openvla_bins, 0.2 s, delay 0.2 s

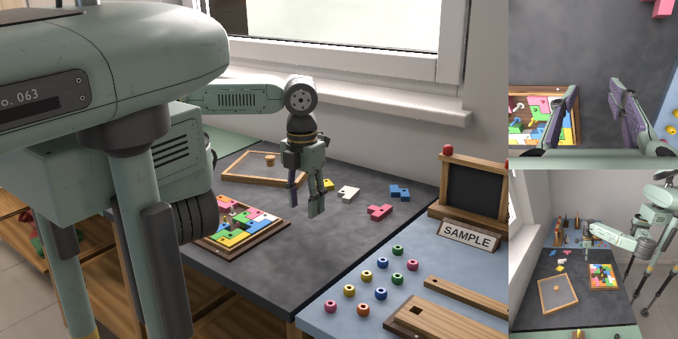R 111 75 1125, 7 92 40, 72 23 -66, 53. Base. Camera 590, -8 -91 -40

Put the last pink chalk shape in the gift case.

165 122 135 128 127 128 113 128 128 128
